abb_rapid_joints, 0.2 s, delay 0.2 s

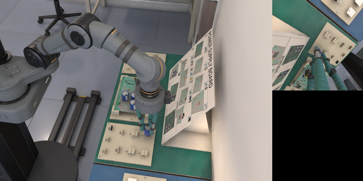R joints -45 65 45 69 -22 78 -26, 601 -42 865, 0 0 -100, -26 -97 0, 29. Torso joints 668. Base. Camera 656 -700 1775, -10 67 -73, 99 15 0
MoveAbsJ [-45.0,64.5,44.9,69.2,-21.9,77.6,-26.2], vmax, fine, tool0;
g_MoveTo 28.8;
Set_torso [667.6];
Set_base [0.0,0.0,0.0];

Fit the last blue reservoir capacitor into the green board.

MoveAbsJ [-43.6,62.5,42.1,67.5,-24.3,83.6,-19.2], vmax, fine, tool0;
g_MoveTo 25.6;
